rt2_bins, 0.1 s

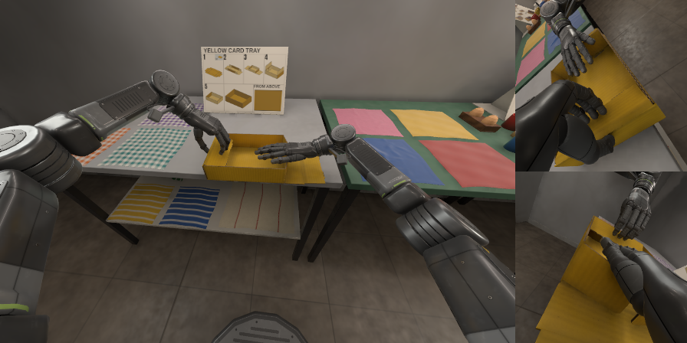R 595 -19 835, -15 46 -87, 5 89 46, 28, tips 56 104 74, 26 140 101, 4 153 102, -18 145 97, -40 123 85. L 606 214 904, 0 -1 -100, -2 100 -1, 33, tips 16 -27 123, 21 -74 125, 4 -76 124, -13 -75 122, -27 -76 109. Base. Head 6 36. Camera 162 10 1267, 70 9 -71, 10 -99 -2

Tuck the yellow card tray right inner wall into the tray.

0 128 128 128 128 128 128 178 128 128 128 128 128 128 128 128 128 128 128 128 128 128 128 128 127 128 128 128 128 255 128 128 128 128 129 128 128 129 128 128 129 128 128 129 128 128 128 128 128 128
